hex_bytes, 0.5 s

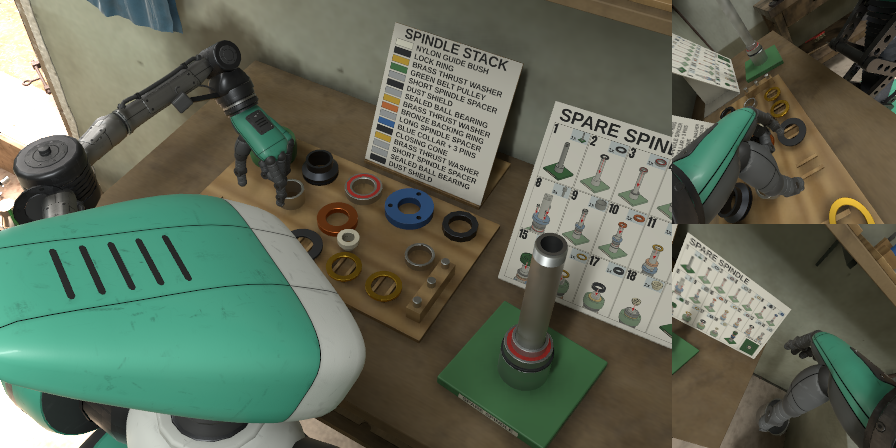R 430 645 445, 1 100 2, 59 -2 81, 96, tips 15 -12 123, 21 106 124, 4 106 125, -13 107 122, -28 104 102. L -171 948 938, -10 98 -17, -79 2 61, 47, tips 15 -4 125, 15 -89 125, 6 -44 74, -10 -40 66, -21 -39 59. Base. Camera 1050, -4 74 67, 100 5 0

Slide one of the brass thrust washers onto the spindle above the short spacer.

8008008008008008000008008008008008008008008008008008008008008008008D4C469557EB77A88E838800800800800800800800800800800800800800800800800800800
